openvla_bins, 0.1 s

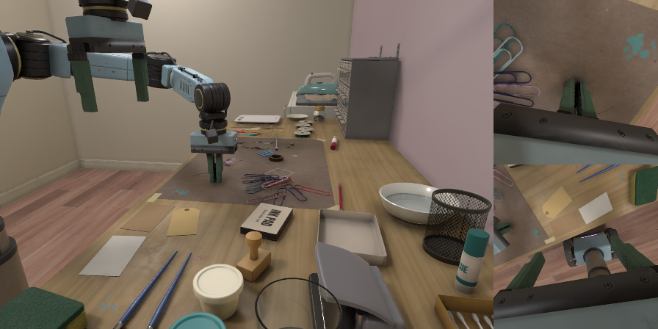R -215 -110 515, 2 94 33, -37 31 -88, 110. L -81 33 811, 1 94 33, -99 -4 16, 5. Camera 312, -2 -94 -33

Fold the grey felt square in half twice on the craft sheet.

128 128 128 128 128 128 255 128 128 128 128 128 128 105
